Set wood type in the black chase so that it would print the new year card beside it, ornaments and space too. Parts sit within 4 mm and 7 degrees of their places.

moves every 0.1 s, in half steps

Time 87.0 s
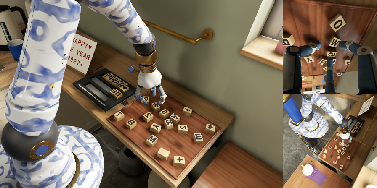C540 R519629394519598503594481528048t500468646i528516646m472516646e469515344

R576498471529594507500
R578498472530594508500e532506485
R579498474530594511500
R582496471529594512500
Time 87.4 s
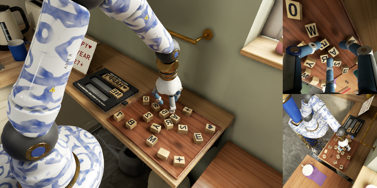C540 R535629388517598513590490459048t500468646i528516646m472516646e475516341

R583496469528594517500
R584496468527594518500
R586498466527594521500
R586498466527592521500
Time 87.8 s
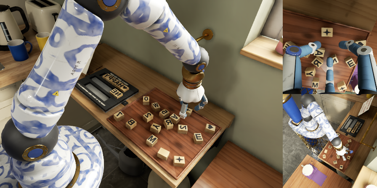C540 R553628381514597521544513411048t500468646i528516646m472516646e483520340

R588500463527592524500
R587504462526590525500
R578512465523580525500
R565516469518568521500
